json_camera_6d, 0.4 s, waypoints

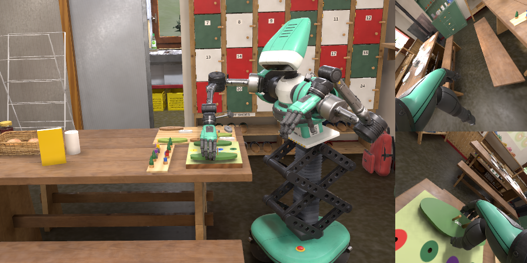R 70 107 1865, 2 96 29, -3 29 -96, 63, tips 16 9 124, 21 88 125, 5 86 125, -13 85 122, -28 82 109. L 346 1 1380, 4 96 29, 95 -12 27, 96, tips 15 12 123, 21 -106 124, 4 -106 125, -13 -107 122, -28 -104 102. Base. Camera 693, -3 -96 -29
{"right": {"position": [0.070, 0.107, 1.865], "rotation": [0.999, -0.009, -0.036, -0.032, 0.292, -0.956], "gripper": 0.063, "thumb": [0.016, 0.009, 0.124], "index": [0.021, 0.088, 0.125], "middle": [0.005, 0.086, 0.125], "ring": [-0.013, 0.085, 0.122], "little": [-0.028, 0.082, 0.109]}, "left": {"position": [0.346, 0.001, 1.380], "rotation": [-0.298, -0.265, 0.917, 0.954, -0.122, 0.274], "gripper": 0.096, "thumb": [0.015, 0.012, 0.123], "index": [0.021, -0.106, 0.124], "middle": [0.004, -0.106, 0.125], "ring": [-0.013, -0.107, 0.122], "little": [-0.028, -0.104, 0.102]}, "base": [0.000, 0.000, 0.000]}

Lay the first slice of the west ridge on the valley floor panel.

{"right": {"position": [0.070, 0.121, 1.869], "rotation": [0.999, -0.008, -0.036, -0.032, 0.291, -0.956], "gripper": 0.047, "thumb": [0.016, 0.034, 0.120], "index": [0.020, 0.071, 0.124], "middle": [0.005, 0.079, 0.124], "ring": [-0.012, 0.082, 0.122], "little": [-0.028, 0.082, 0.109]}, "left": {"position": [0.346, 0.002, 1.380], "rotation": [-0.298, -0.266, 0.917, 0.954, -0.114, 0.277], "gripper": 0.096, "thumb": [0.015, 0.012, 0.123], "index": [0.021, -0.106, 0.124], "middle": [0.004, -0.106, 0.125], "ring": [-0.013, -0.107, 0.122], "little": [-0.028, -0.104, 0.102]}, "base": [0.000, 0.000, 0.001]}
